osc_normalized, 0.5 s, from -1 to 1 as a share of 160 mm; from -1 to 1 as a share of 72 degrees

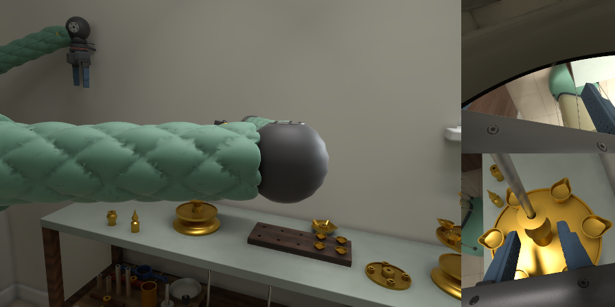R 743 -74 196, -36 61 -70, 86 52 0, 45. L 562 522 430, 0 0 -100, 0 -100 0, 110. Base. Camera 150 -852 500, 65 72 -24, 75 -66 6

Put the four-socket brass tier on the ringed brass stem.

[0.341, -0.675, 0.051, -0.023, -0.005, -0.257, 0.22, 0.000, -0.002, 0.001, 0.000, 0.000, 0.000, -1.00, 0.000, 0.000, 0.000]
